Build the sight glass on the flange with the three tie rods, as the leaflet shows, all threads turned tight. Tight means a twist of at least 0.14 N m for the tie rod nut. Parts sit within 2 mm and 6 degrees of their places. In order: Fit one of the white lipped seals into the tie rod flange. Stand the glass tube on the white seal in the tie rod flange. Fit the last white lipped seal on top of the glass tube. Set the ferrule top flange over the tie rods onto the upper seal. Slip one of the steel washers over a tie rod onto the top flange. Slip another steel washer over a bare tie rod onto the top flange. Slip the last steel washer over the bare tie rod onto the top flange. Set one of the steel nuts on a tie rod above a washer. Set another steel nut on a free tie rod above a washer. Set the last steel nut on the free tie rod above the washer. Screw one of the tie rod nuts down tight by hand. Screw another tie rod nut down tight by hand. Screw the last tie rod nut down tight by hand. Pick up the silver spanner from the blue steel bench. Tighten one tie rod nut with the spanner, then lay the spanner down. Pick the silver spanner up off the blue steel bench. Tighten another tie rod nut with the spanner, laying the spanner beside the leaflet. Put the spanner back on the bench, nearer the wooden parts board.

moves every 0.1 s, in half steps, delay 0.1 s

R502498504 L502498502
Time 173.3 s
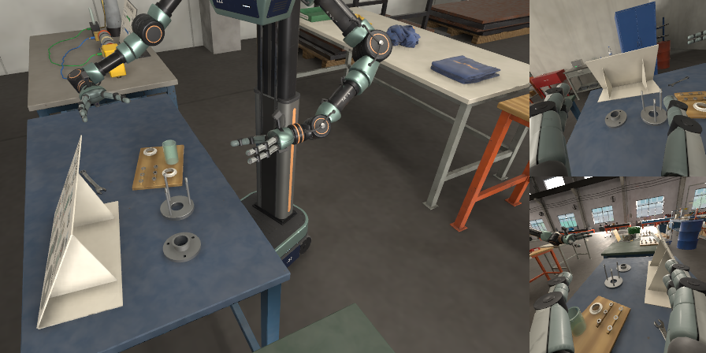C537 R369634532563507423423508437126t500425646i512574647m488574647e390595619 L486636472409507460464528589126t500575645i512426647m488426647e586590546

hold
hold
L500496504
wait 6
B501503502
B502510506
B504521513
R506496496 B506532520
B508542525
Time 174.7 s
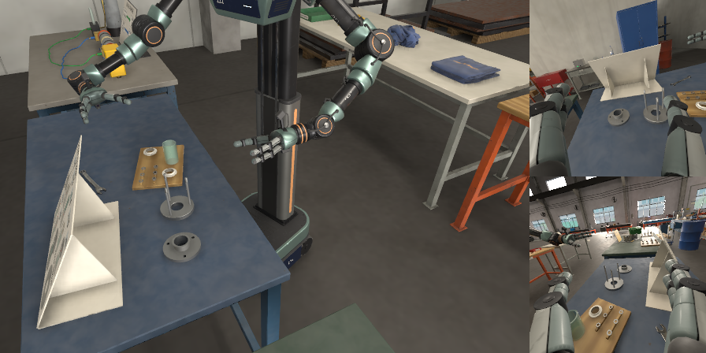C537 R371634529564507424423508436126t500425646i512574647m488574647e393595614 L489636471409508459463529588126t500575645i512426647m488426647e589590544

B509550530
B509556534
B510562539
R504496504 B511565540
B511567541
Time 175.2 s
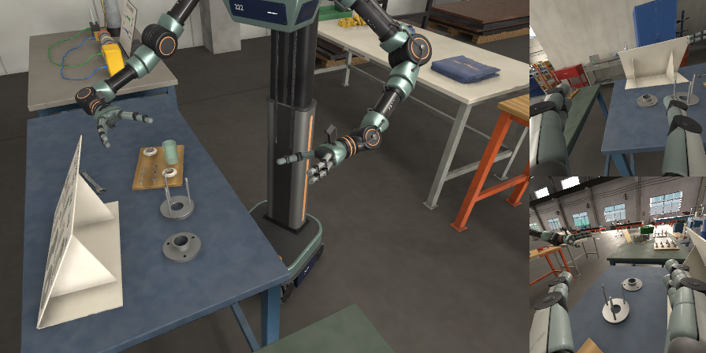C537 R403634491573507432432508427126t500425646i512574647m488574647e412595581 L527636448415507448452528583126t500575645i512426647m488426647e615590534

B510566540
B510566541
B510561538
B510557535
B509548530
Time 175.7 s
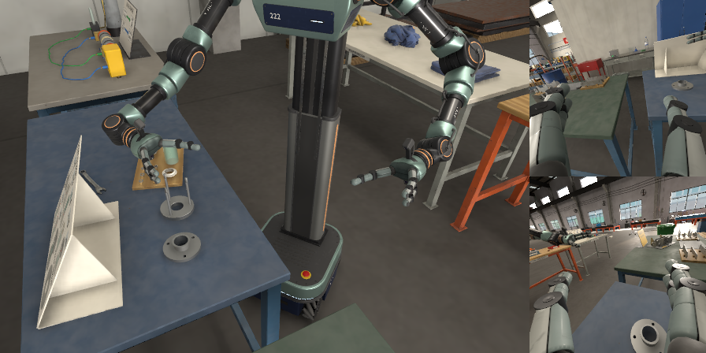C537 R447634451583507444444508418126t500425646i512574647m488574647e442595541 L577637427424507436440528575126t500575645i512426647m488426647e651590526

B508541526
B506532520
B504522514
B502511507
hold
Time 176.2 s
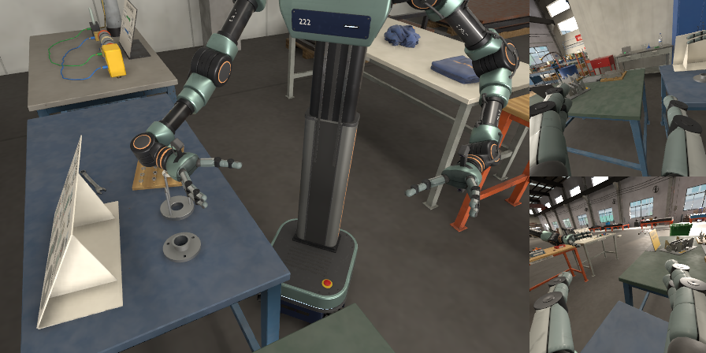C537 R475634431587507451451508413126t500425646i512574647m488574647e462595521 L606637419429507430434528569126t500575645i512426647m488426647e671590524

hold
hold
hold
hold
hold
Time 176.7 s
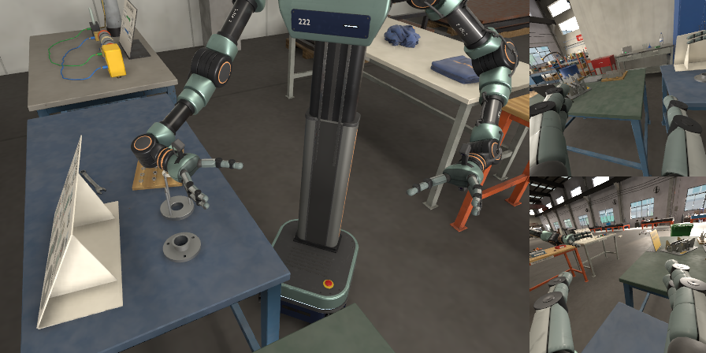C537 R475634431587507452451508413126t500425646i512574647m488574647e463595520 L606636420430507429434528569126t500575645i512426647m488426647e672590524

hold
hold
hold
R478502523506504504500t500505500i500495500m500495500
R461504539513508509500t500512500i500488500m500488500
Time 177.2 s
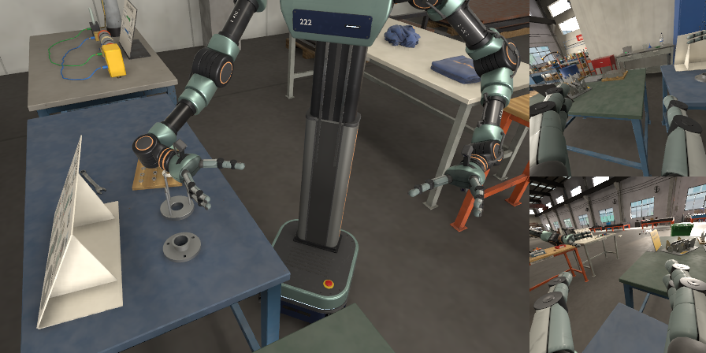C537 R476634431587507452451508413126t500425646i512574647m488574647e463595520 L607636419430507429433528569126t500575645i512426647m488426647e672590524

R450510553517512511500
R437522570523516516500t500510499i500490499m500490499
R424538587527516518500t500507500i500489500m500489500
R421546595527516520500t500506500i500489500m500489500
R421550601529516522500t500505500i500488500m500488500
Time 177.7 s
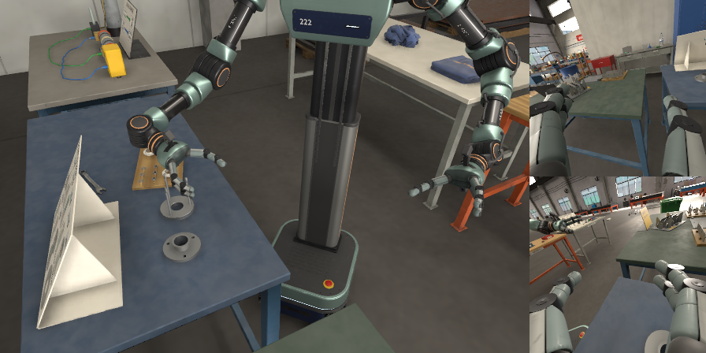C537 R463639443580525446442515420104t500439646i512560647m488560647e458605542 L607636419430507429433528569126t500575645i512426647m488426647e672590524

R425548603529514522500t500506500i500489499m500489499
R427546605527512520500t500507500i500488494m500488494
R428544607525510522500t500508499i500488489m500488489
R430540609525510522500t500509499i500494493m500494493
R432532614526510524500t500509495i500497494m500497494
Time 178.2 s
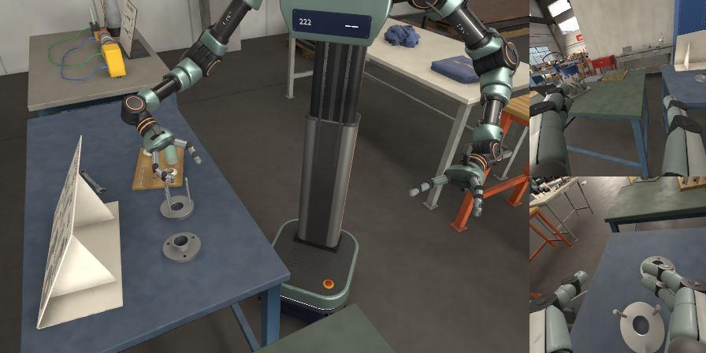C537 R440654473564556447427521435073t500449646i512539642m488539642e448603567 L607636419430507429433528569126t500575645i512426647m488426647e672590524

R434522614526508524500t500509492
R432512618526506526500t500508493i500500499m500500499
R430504619526504526500t500510499i500494498m500494498
R434502616524502526500t500500501i500501500m500501500
R432508620526502526500t500501498i500499500m500499500
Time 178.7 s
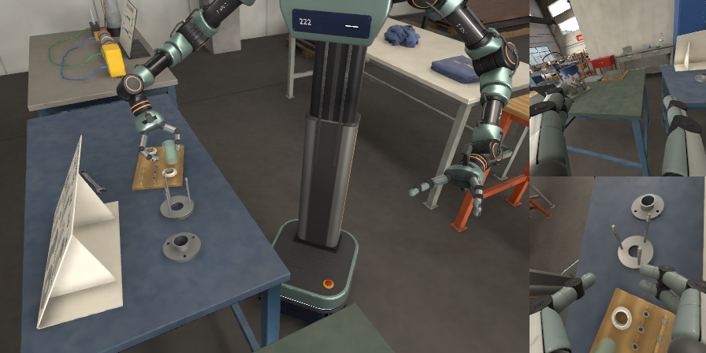C537 R421660504544580460418517445055t500463638i512535636m488535636e438588590 L607636419430507429433528569126t500575645i512426647m488426647e672590524

R434516618526500528500t500496499i500503501m500503501
R434522618526498530500t500500496
R436532614524494530500i500501500m500501500
R438542608524492530500
R439556602526488530500t500500499
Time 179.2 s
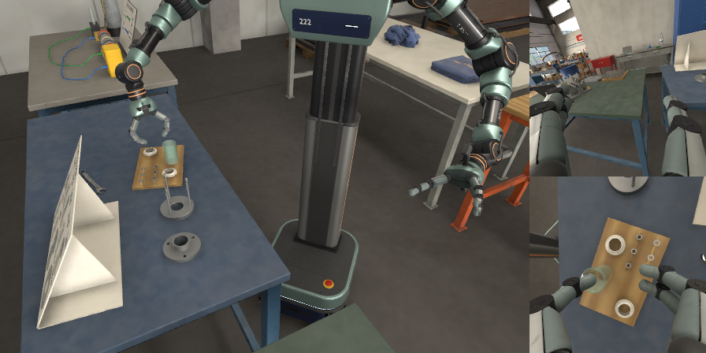C537 R404665533523595478415509448056t500463637i512536636m488536636e429565600 L607636419430507429433528569126t500575645i512426647m488426647e672590524

R446570592524488528500
R459582567519490521500
R477578539511492515500
R493554516
R502528502504498504500
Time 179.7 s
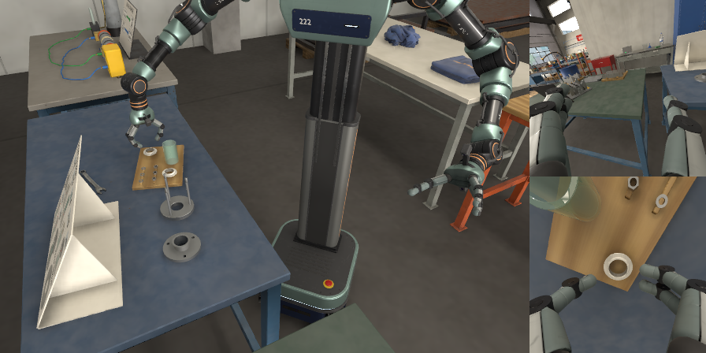C537 R389685557502600498420500440056t500463635i512536636m488536636e437581601 L607636419430507429433528569126t500575645i512426647m488426647e672590524

R502510498
R502504500500500500500
hold
hold
hold
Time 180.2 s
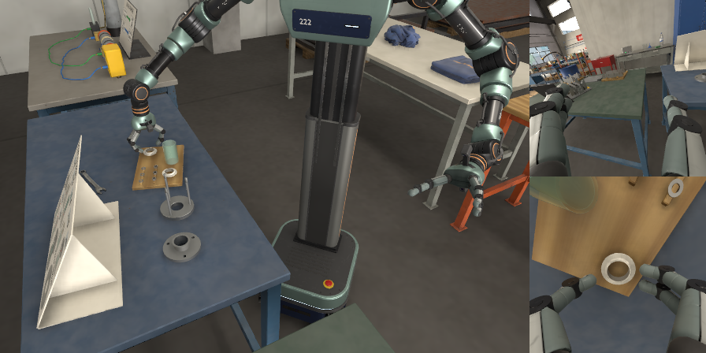C537 R389689557500600500421500439056t500463635i512536636m488536636e439585599 L607636419430507429433528569126t500575645i512426647m488426647e672590524

hold
R502498500
R504496500
hold
hold
hold
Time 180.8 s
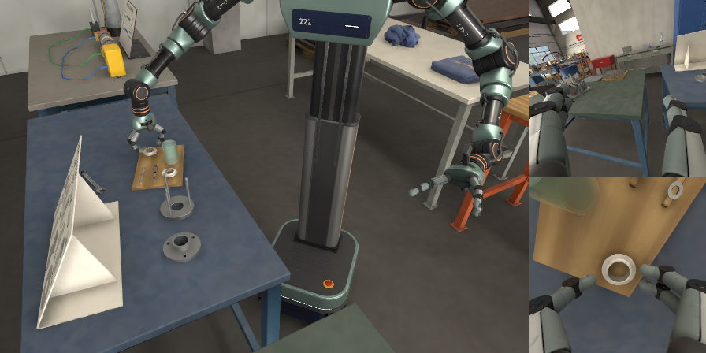C537 R389689557500600500421500439056t500463635i512536636m488536636e439585599 L607636419430507429433528569126t500575645i512426647m488426647e672590524

R504506498
R506512496
R506516498
R504516500
R502516500
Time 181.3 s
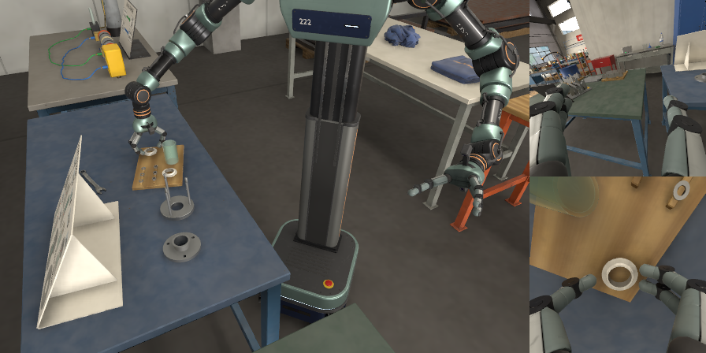C537 R390691557500600500421500439056t500463635i512536636m488536636e441587598 L607636419430507429433528569126t500575645i512426647m488426647e672590524

R500512500
R502508502
hold
hold
Rt500504495i500495495m500495495
R500504500
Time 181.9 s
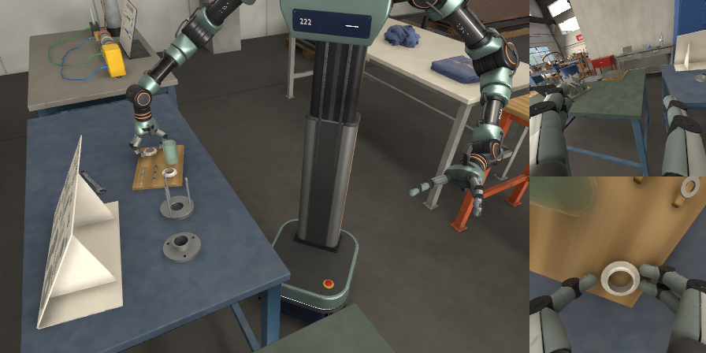C537 R390694557500600500421500439056t500463635i512536636m488536636e442590596 L607636419430507429433528569126t500575645i512426647m488426647e672590524

R500504500t500504496
R500502502i500496498m500496498
R502502502t500497504m500501500
R502502502i500495499
Rt500500502i500499500m500498500
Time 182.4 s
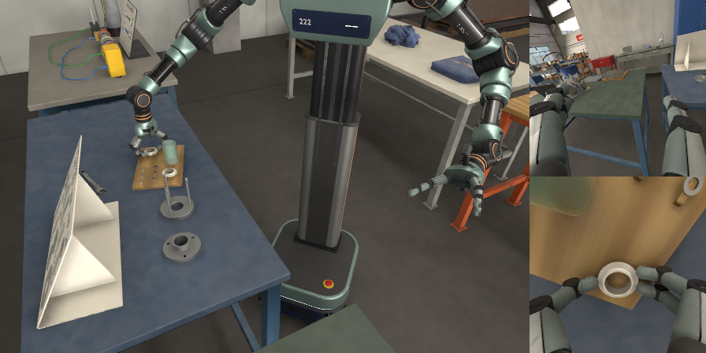C537 R390695557500600500421500439047t500467630i512530631m488531631e442591595 L607636419430507429433528569126t500575645i512426647m488426647e672590524

Rt500503500i500499499m500496498
hold
Rt500503498i500497499m500496499
Rt500503498
R500498500m500497500
